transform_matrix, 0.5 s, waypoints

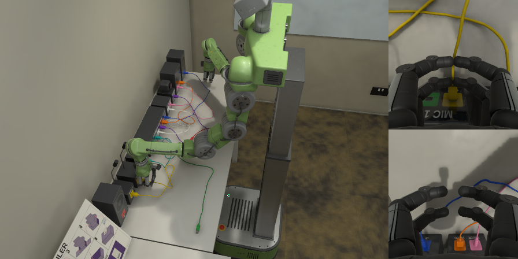R 355 -521 926, 1 0 -100, -1 100 0, 14, tips 19 -15 131, 18 15 131, -18 15 131, -18 -15 131. L 484 316 887, -11 -1 -99, 0 100 -1, 0, tips 19 7 132, 18 -7 132, -18 -8 131, -18 7 131. Base. Camera -31 1261 2249, 20 -69 -70, -97 -24 -4
right matrix: -1.000 -0.008 0.005 0.355 -0.008 1.000 -0.004 -0.521 -0.005 -0.004 -1.000 0.926; gripper: 0.014; thumb: 0.019 -0.015 0.131; index: 0.018 0.015 0.131; middle: -0.018 0.015 0.131; ring: -0.018 -0.015 0.131
left matrix: -0.994 0.005 -0.110 0.484 0.006 1.000 -0.007 0.316 0.110 -0.007 -0.994 0.887; gripper: 0.000; thumb: 0.019 0.007 0.132; index: 0.018 -0.007 0.132; middle: -0.018 -0.008 0.131; ring: -0.018 0.007 0.131
base: 0.000 0.000 0.000

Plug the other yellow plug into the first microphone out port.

right matrix: -1.000 -0.007 0.007 0.353 -0.007 1.000 -0.003 -0.521 -0.007 -0.004 -1.000 0.926; gripper: 0.015; thumb: 0.019 -0.015 0.130; index: 0.018 0.015 0.130; middle: -0.018 0.015 0.130; ring: -0.018 -0.015 0.130
left matrix: -0.995 0.007 -0.104 0.502 0.008 1.000 -0.004 0.318 0.104 -0.005 -0.995 0.893; thumb: 0.019 -0.011 0.117; index: 0.018 0.019 0.110; middle: -0.018 0.017 0.111; ring: -0.018 -0.019 0.110
base: 0.000 0.000 0.001
